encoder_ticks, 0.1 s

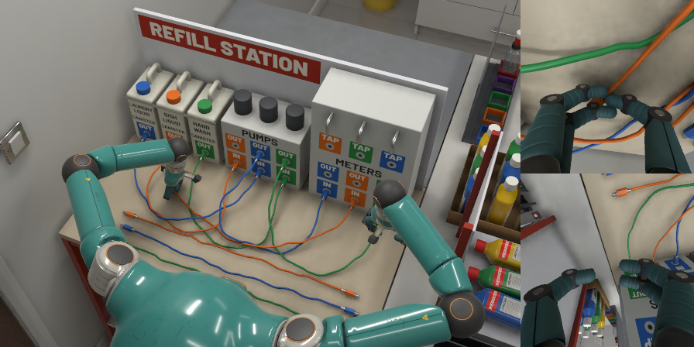R joints 100 89 -62 116 95 -90 -27, 477 -302 238, 24 -4 -97, 19 98 0, 30, tips 0 -24 129, 12 23 131, -12 23 130. L joints 87 74 -84 90 80 -77 46, 525 399 12, 2 24 -97, -99 -12 -5, 0, tips 0 6 132, 12 -8 134, -12 5 123. Torso joints 439. Base. Camera -492 -436 1623, 57 29 -77, 42 -91 -3
3182,3057,1342,3366,3125,1025,1740,30,0,-24,129,12,23,131,-12,23,130,3041,2887,1095,3069,2959,1175,2571,0,0,6,132,12,-8,134,-12,5,123,439,0,0,2048

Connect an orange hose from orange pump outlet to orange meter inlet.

3182,3057,1342,3366,3125,1025,1740,30,0,-24,130,12,23,130,-12,24,130,3044,2889,1096,3072,2960,1171,2571,0,0,5,126,12,-4,128,-12,-8,129,439,0,0,2048
